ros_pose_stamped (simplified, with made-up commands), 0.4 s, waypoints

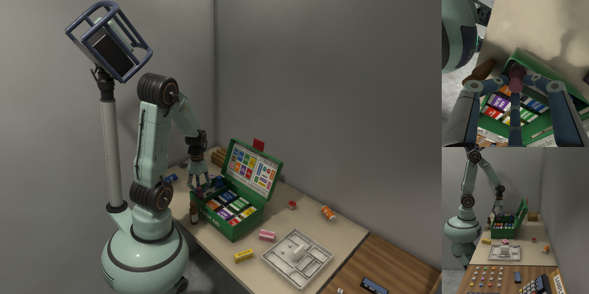R 234 64 121, -9 -12 -99, 100 0 -9, 29, tips 0 -22 147, 19 12 147, -20 11 146. Base. Camera -372 -780 962, 57 64 -51, 75 -67 -1
pose: {position: {x: 0.2339, y: 0.0639, z: 0.1214}, orientation: {x: 0.704, y: 0.707, z: -0.071, w: 0.010}}
gripper: {position: 0.0287}
thumb: {thumb_x: 0.0000, thumb_y: -0.0220, thumb_z: 0.1466}
index: {index_x: 0.0192, index_y: 0.0119, index_z: 0.1466}
middle: {middle_x: -0.0197, middle_y: 0.0110, middle_z: 0.1464}
base: {forward: 0.0000, left: 0.0000, turn_left: 0.000}

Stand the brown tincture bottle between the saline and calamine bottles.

pose: {position: {x: 0.2348, y: 0.0658, z: 0.1527}, orientation: {x: 0.704, y: 0.707, z: -0.071, w: 0.010}}
gripper: {position: 0.0286}
thumb: {thumb_x: 0.0000, thumb_y: -0.0217, thumb_z: 0.1465}
index: {index_x: 0.0193, index_y: 0.0121, index_z: 0.1466}
middle: {middle_x: -0.0194, middle_y: 0.0115, middle_z: 0.1464}
